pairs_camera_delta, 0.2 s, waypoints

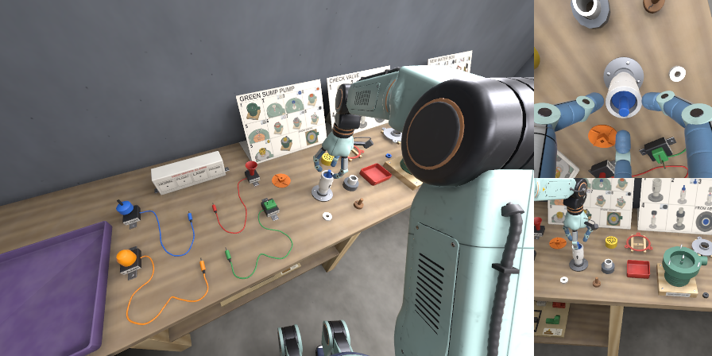R 222 -33 684, 0 68 73, -58 60 -55, 48, tips 0 -32 147, 28 16 147, -28 16 147. Camera 618, 0 -68 -73

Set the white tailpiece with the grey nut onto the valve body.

position x=+30 y=-28 z=-15 grip=-1 thumb thumb_x=+0 thumb_y=+0 thumb_z=+0 index index_x=+1 index_y=+0 index_z=+0 middle middle_x=+0 middle_y=+0 middle_z=+0
